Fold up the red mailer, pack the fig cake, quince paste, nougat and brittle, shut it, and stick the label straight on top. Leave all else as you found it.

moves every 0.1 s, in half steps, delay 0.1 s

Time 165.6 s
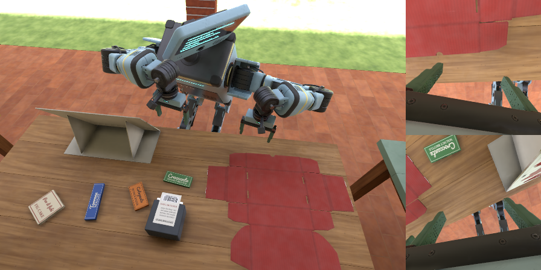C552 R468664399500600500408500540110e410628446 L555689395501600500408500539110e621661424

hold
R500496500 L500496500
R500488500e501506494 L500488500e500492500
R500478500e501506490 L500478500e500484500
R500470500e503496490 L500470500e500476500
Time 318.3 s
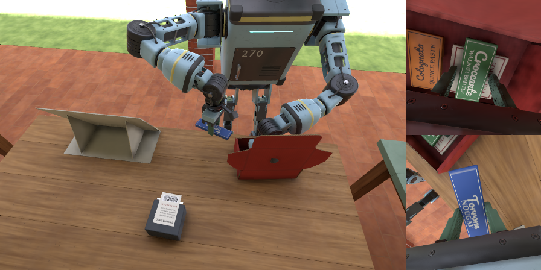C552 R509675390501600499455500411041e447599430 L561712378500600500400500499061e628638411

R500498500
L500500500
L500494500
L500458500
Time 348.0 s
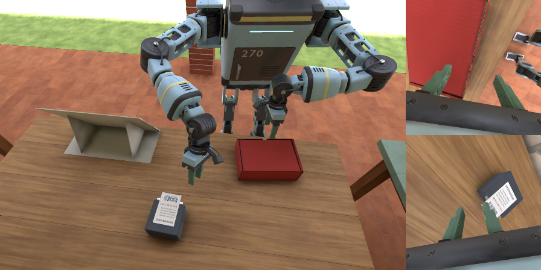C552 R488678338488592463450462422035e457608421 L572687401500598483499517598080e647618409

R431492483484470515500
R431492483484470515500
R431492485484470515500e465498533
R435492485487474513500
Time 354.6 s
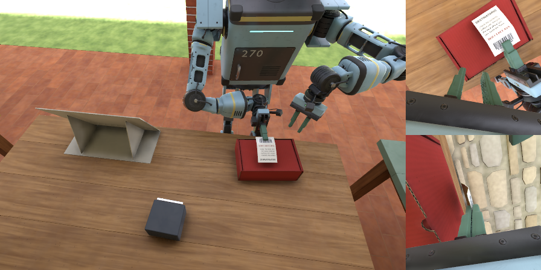C552 R567685386498500400500400500000e493672433 L591669389481596480430500571030e675615420

hold
hold
hold
hold
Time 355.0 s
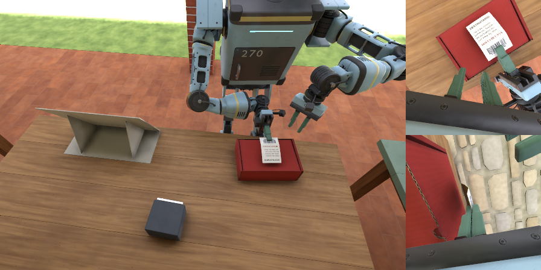C552 R568686386499500400500400500000e493672433 L591669389481596480430500571030e675615420

R500508500514500501500 L473518473493500507500
R500518500526500501500 L445538446487500513500
R500522500528500499500 L436548435486500515500
R500522500522500500500 L438544436484500517500
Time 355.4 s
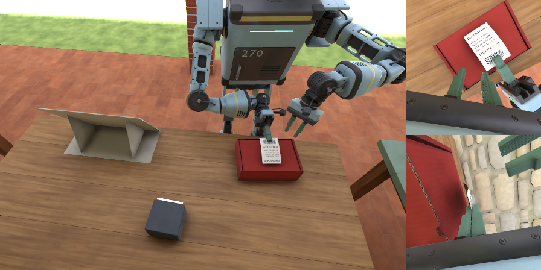C552 R568688386499512401500401488000e492672433 L583675381475593475430500571030e669621417

R500522502514500501500 L438544436482500516500
R500520502 L442546440484500517500e457538488
R498512500 L456562455489500513500e464540494
L473574473491500507500e474546501
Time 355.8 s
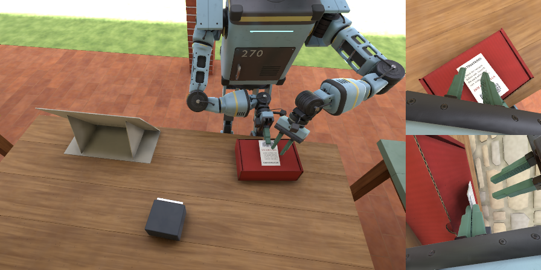C552 R568692386499521402500402479000e492673434 L571684369465587466430500571030e662627415

L487562487e484538502
L496536496e494522503
L502520500e500510504
L502516502
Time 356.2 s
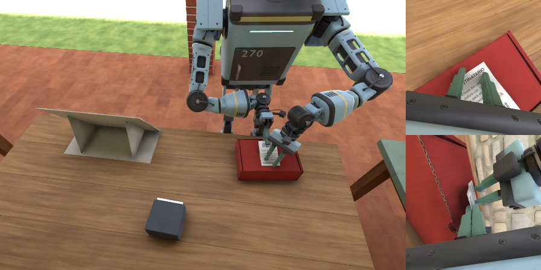C552 R568693386499521402500402479000e492673434 L568696365462585462430500571030e658635415

L502516502502498500500
hold
hold
hold
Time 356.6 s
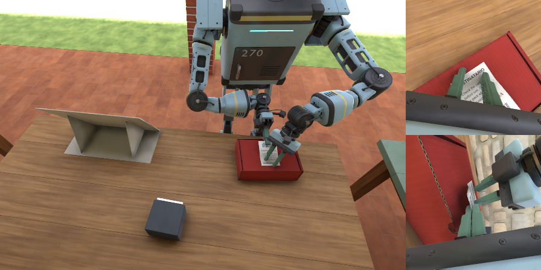C552 R568693386499521402500402479000e492673434 L568696365462584461430501571030e658635415

R500498500500500498510
hold
hold
hold
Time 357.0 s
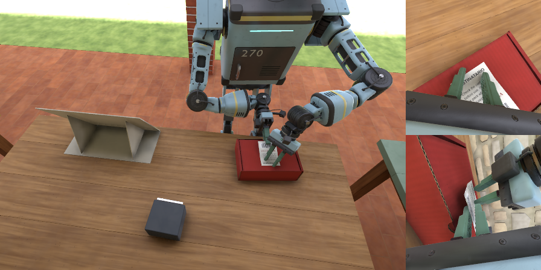C552 R568693386499521402500402479010e492673434 L568696365462584461429501571030e658635415

R501500510
R501498530
R497492546e501508506
R489490547e495510512
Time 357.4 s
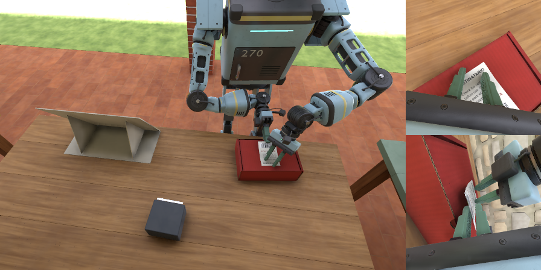C552 R568692391500521402500402479010e492674436 L568696365462584461430501571030e658635415

R473482546e475522534
R449472547e448532557
R428468533e427524565
R415472510e415500546
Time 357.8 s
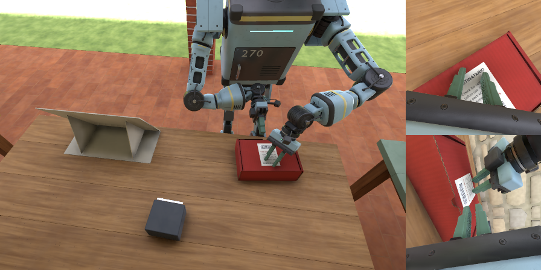C552 R562688400500521402500402479010e486678443 L568696365462584461430501571030e658635415

R408476493e407474521 L501506508
R409482487e406460513 L502488520
R409482485e408450517 L502482536
R409480489e409444523 L499488548
